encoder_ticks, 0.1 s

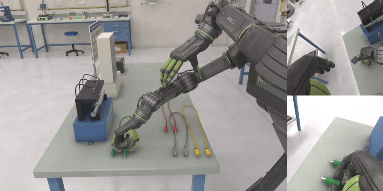R joints 50 27 -58 83 31 -56 73, 618 -83 882, 11 43 -90, 97 -23 0, 2, tips 18 33 107, 19 57 108, 6 43 70, -10 40 62, -21 40 56. L joints 109 16 -76 108 76 -103 88, 427 -11 1188, 0 0 -100, -100 0 0, 96, tips 15 12 123, 21 -106 124, 4 -106 125, -13 -107 122, -28 -104 102. Torso joints 456. Base. Camera 670 632 1446, -17 -89 -41, -98 20 -3
2618,2356,1388,2996,2400,1406,2874,2,18,33,107,19,57,108,6,43,70,-10,40,62,-21,40,56,3285,2235,1179,3279,2907,875,3049,96,15,12,123,21,-106,124,4,-106,125,-13,-107,122,-28,-104,102,456,0,0,2048

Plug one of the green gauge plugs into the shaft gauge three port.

2619,2355,1389,2999,2399,1402,2876,0,18,41,102,20,48,103,6,43,67,-10,40,59,-21,40,54,3285,2235,1180,3279,2907,875,3049,96,15,12,123,21,-106,124,4,-106,125,-13,-107,122,-28,-104,102,456,0,0,2048
